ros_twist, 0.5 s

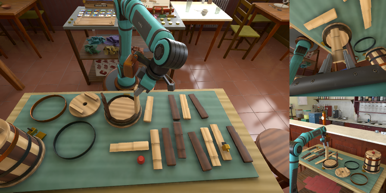R 624 343 227, 1 -47 -88, 100 2 0, 36. Base. Camera 1003 485 661, -62 -18 -76, -32 95 3

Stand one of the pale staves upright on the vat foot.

twist: {linear: {x: 0.000, y: -0.002, z: -0.019}, angular: {x: 0.00, y: 0.00, z: 0.00}}
gripper: {position: 0.000}
cmd_vel: {linear: {x: 0.000, y: 0.000}, angular: {z: 0.000}}
